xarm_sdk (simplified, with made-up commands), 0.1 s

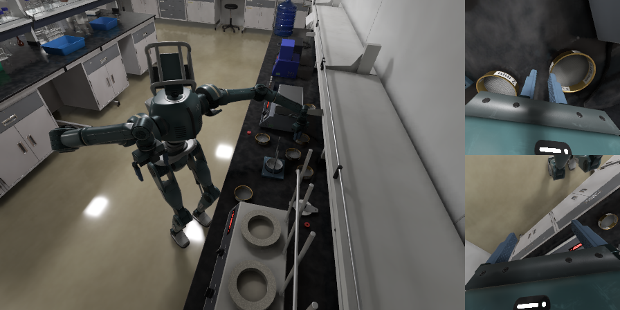R 274 -314 343, 0 0 -100, 0 100 0, 110. L 447 638 59, 0 -1 -100, 27 96 -1, 24. Base. Camera 938 -614 1070, -47 56 -69, 74 67 4
right.set_servo_cartesian([273.5, -314.0, 342.8, -180.0, 0.1, 179.9])
right.set_gripper_position(850)
left.set_servo_cartesian([447.1, 637.7, 59.3, -179.6, 0.3, 164.4])
left.set_gripper_position(189)
base.move(0.0, 0.0, 0.0)

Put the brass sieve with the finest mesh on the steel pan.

right.set_servo_cartesian([273.6, -314.2, 342.7, -180.0, 0.0, 179.9])
left.set_servo_cartesian([448.7, 657.7, 58.3, -180.1, 0.3, 164.9])
